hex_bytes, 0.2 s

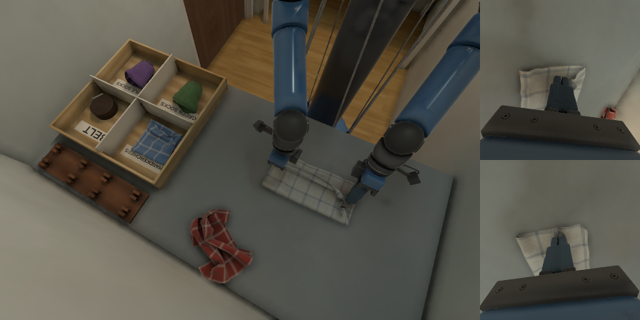R 94 697 269, 0 100 -1, 50 0 86, 2. L 296 697 159, -24 88 -40, -44 -47 -77, 1. Base. Camera 731, -4 93 37, 100 4 0

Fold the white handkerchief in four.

800800800800800800FFF8008008007F77FC7FFFFF800800800
